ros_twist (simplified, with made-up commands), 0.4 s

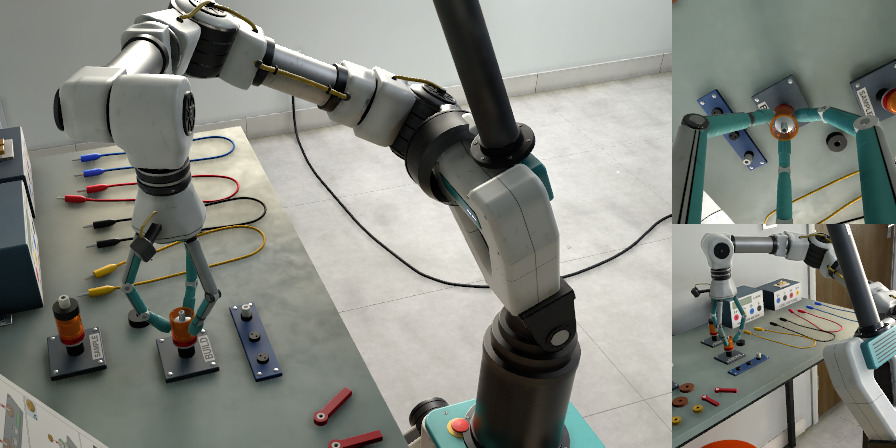R 586 70 63, 0 1 -100, 52 -86 0, 26, tips 0 -19 199, 17 10 199, -16 10 199. Camera 668 879 766, -27 -77 -57, -94 33 0

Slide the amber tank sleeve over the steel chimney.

twist: {linear: {x: 0.001, y: 0.000, z: 0.007}, angular: {x: 0.00, y: 0.00, z: 0.00}}
gripper: {position: 0.035}
thumb: {thumb_x: 0.000, thumb_y: -0.046, thumb_z: 0.010}
index: {index_x: 0.050, index_y: 0.029, index_z: 0.016}
middle: {middle_x: -0.054, middle_y: 0.035, middle_z: 0.016}
